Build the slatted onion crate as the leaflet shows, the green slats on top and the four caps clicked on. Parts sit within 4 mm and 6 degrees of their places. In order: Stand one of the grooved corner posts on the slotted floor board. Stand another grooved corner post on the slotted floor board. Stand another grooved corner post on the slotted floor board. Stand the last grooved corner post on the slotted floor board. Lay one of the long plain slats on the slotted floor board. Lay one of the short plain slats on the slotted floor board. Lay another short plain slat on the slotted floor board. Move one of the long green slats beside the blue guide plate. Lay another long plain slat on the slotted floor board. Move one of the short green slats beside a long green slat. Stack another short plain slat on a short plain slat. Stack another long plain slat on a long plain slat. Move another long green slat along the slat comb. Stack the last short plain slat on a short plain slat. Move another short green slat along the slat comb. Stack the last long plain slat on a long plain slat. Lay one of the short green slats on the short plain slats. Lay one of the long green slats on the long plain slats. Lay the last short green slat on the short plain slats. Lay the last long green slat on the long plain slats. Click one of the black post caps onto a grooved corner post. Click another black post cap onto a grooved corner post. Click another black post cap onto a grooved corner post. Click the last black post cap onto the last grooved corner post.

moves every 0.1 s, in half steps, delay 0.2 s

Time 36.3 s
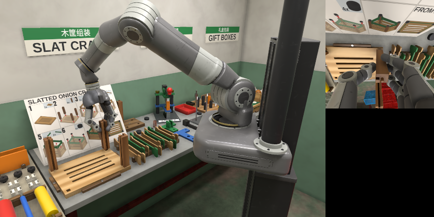C520 R431604481515599493575493566022t500480676i530511676m500525679r470511676e482493421

hold
hold
Rt500508498m500485496
R500498500t500503499m500495499
R500496500t500499500i500501500m500501500r500501500
Rt500498500i500502500m500502500r500502500
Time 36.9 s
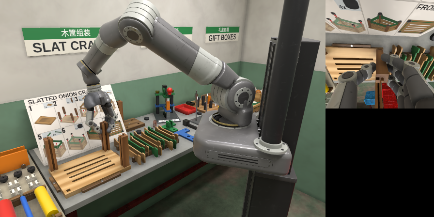C520 R431605481514599493575494566022t500480676i530511676m500525679r470511676e482493421

Rt500497499i500504500m500503499r500504500
Rt500496499i500505500m500504499r500505500
Rt500491499i500514501m500507499r500514501
Rt500492500i500513502m500504500r500513502
R500498500i500511502m500500499r500511502
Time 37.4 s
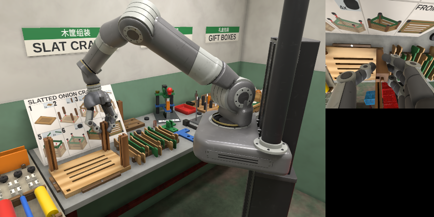C520 R431604481514599493575494566030t500476676i530515676m500530679r470515676e482493421

R500486500m500496499
R500470502
R505444507m500498500
R510422512i500501500r500501500
R519404519
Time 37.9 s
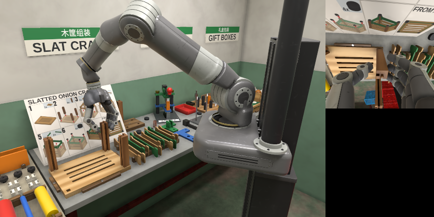C520 R431599481514599493575494566037t500469676i530528678m500530678r470528678e485490421

R526394529500498500500
R527396547502490498500
R526406565504480499500
R522432585506464499500e514482539
R517458604508448499500
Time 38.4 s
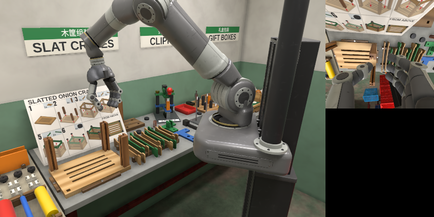C520 R437572490513599495572494569037t500469676i530529678m500529678r470529678e496477427

R512482613510440502500
R509496619512436504500
R511500619513434504500
R509502617513434506500
R505510614511434510500
